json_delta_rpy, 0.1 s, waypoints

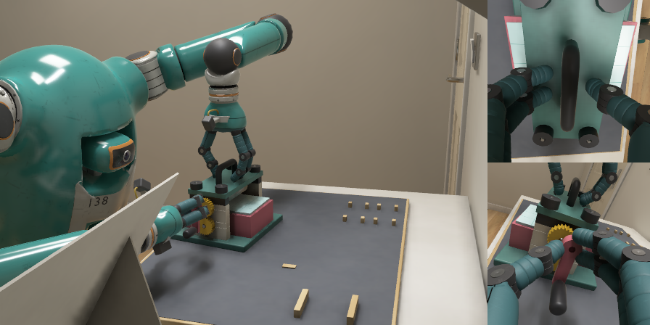R 363 -48 911, 2 100 -6, 93 0 38, 7, tips 0 -12 145, 12 11 147, -12 13 147. L 362 101 939, 1 0 -100, -100 3 -1, 31, tips 0 25 145, 12 -23 147, -12 -23 147. Base. Camera 898 -932 1285, -42 87 -27, 90 43 -2

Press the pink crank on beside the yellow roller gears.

{"right": {"position": {"x": -5.1, "y": 2.0, "z": -9.0}, "rotation": {"roll": 2.9, "pitch": 0.1, "yaw": 0.1}, "grip": 0.00, "thumb": {"thumb_x": 0.0, "thumb_y": 16.7, "thumb_z": -7.9}, "index": {"index_x": 0.0, "index_y": -13.8, "index_z": -5.8}, "middle": {"middle_x": 0.0, "middle_y": -13.0, "middle_z": -4.9}}, "left": {"position": {"x": -1.1, "y": 0.3, "z": -8.3}, "rotation": {"roll": -0.4, "pitch": 0.4, "yaw": 0.2}, "grip": 0.28, "thumb": {"thumb_x": 0.0, "thumb_y": 3.9, "thumb_z": 2.1}, "index": {"index_x": 0.0, "index_y": -2.4, "index_z": 1.0}, "middle": {"middle_x": 0.0, "middle_y": -0.4, "middle_z": 0.6}}, "base": {"forward": 0.0, "left": 0.4, "turn_left": 0.1}}
